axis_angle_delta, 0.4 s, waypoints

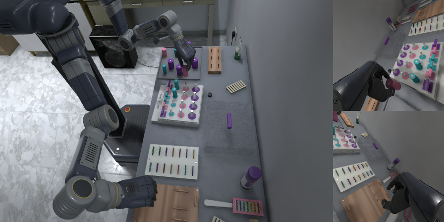R 372 -632 247, 0 0 -100, 92 40 0, 17, tips 15 24 124, 15 69 126, 6 44 74, -10 40 66, -21 39 60. L 461 -1 150, 0 0 -100, -73 69 0, 12, tips 15 -27 124, 15 -65 125, 7 -44 65, -10 -41 57, -22 -41 52. Base. Camera 529 -756 881, -15 55 -82, 99 9 -12

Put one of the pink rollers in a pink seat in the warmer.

right position: 0.0 0.0 0.0; gripper: 1.7; thumb: 0.0 0.0 0.0; index: 0.0 0.0 0.0; middle: 0.0 0.0 -0.1; ring: 0.0 0.0 0.0; little: 0.0 0.0 0.0
left position: 0.2 -5.4 0.3; rotation: 0.01 0.02 1.00 3.3; gripper: 0.0; thumb: 0.2 -1.7 -0.4; index: 0.2 1.5 -0.5; middle: 0.0 -0.1 -0.3; ring: -0.1 -0.1 -0.1; little: 0.0 -0.1 -0.1
base: 0.0 0.0 0.0
